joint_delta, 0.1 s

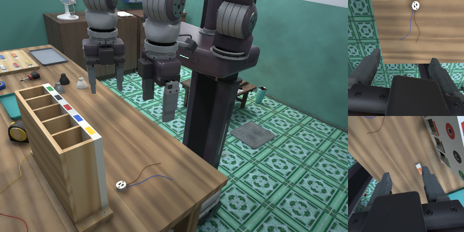R joints -35 52 -9 84 0 53 -35, 469 97 256, 0 0 -100, 94 -34 0, 59. L joints 12 17 21 102 0 40 -23, 426 264 267, 0 0 -100, -20 -98 0, 94. Torso joints 779. Base. Camera 754 645 564, -60 -59 -54, -74 67 9

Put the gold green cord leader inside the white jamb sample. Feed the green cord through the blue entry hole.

R500430505568500497500518 L500499500501500499500500 B500500500
